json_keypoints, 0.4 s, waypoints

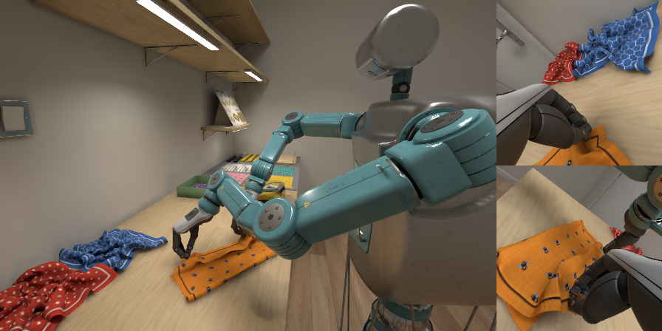R 471 -95 816, 1 2 -100, 48 88 2, 0, tips 15 42 122, 21 56 124, 4 57 124. L 606 65 816, 2 2 -100, -76 -65 -3, 0, tips 14 -46 124, 22 -52 126, 5 -50 125. Base. Camera 308 655 1220, 20 -96 -22, -98 -20 1
{"right": {"points": [469.6, -97.5, 936.4, 466.4, -104.1, 816.2, 476.1, -86.5, 816.6], "thumb": [15.1, 42.5, 121.6], "index": [20.7, 56.4, 123.8], "middle": [4.4, 57.3, 123.8]}, "left": {"points": [603.4, 63.2, 936.4, 598.1, 58.8, 816.2, 613.3, 71.9, 816.7], "thumb": [14.3, -46.2, 123.8], "index": [21.7, -52.4, 125.7], "middle": [4.5, -50.5, 125.0]}, "base": [0.0, 0.0, 0.000]}

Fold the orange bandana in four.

{"right": {"points": [468.0, -99.2, 948.2, 464.7, -105.9, 828.0, 474.3, -88.3, 828.4], "thumb": [16.2, 47.8, 119.7], "index": [20.7, 52.4, 122.8], "middle": [4.4, 56.6, 123.6]}, "left": {"points": [605.4, 65.5, 948.4, 599.9, 61.1, 828.2, 615.1, 74.2, 828.7], "thumb": [16.3, -51.1, 121.8], "index": [20.7, -46.4, 123.7], "middle": [4.6, -47.5, 124.0]}, "base": [0.1, 0.1, 0.000]}
